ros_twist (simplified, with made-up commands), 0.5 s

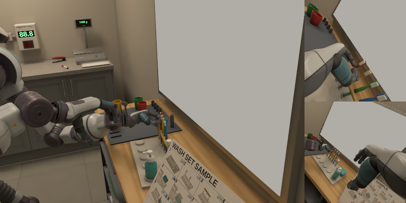R 567 -373 347, 39 25 -89, 76 46 46, 85, tips 21 5 153, 33 111 155, 9 111 154. L 851 61 134, 87 -42 -27, -40 -91 11, 0, tips 24 -43 134, 27 -69 135, 9 -56 78. Base. Camera 613 -1239 762, 14 92 -36, 98 -17 -5

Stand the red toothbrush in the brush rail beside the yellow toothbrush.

right_twist: {linear: {x: 0.000, y: 0.000, z: 0.000}, angular: {x: 0.00, y: 0.00, z: 0.00}}
right_gripper: {position: 0.085}
right_thumb: {thumb_x: 0.000, thumb_y: 0.000, thumb_z: 0.000}
right_index: {index_x: 0.000, index_y: 0.000, index_z: 0.000}
right_middle: {middle_x: 0.000, middle_y: 0.000, middle_z: 0.000}
left_twist: {linear: {x: 0.000, y: 0.000, z: 0.000}, angular: {x: 0.00, y: 0.00, z: 0.00}}
left_gripper: {position: 0.007}
left_thumb: {thumb_x: 0.000, thumb_y: 0.006, thumb_z: 0.000}
left_index: {index_x: -0.002, index_y: -0.013, index_z: 0.000}
left_middle: {middle_x: 0.000, middle_y: 0.001, middle_z: 0.021}
cmd_vel: {linear: {x: 0.000, y: 0.000}, angular: {z: 0.000}}
